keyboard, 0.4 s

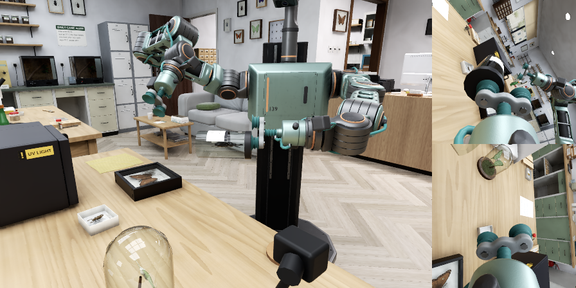R -154 98 688, -28 63 -73, -36 -77 -52, 40. L 73 138 568, -99 1 17, 10 -76 64, 0. Camera 384, 0 27 96, 100 1 0

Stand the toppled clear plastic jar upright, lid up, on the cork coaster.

L> d9 r2 w1 k2 e2 l2
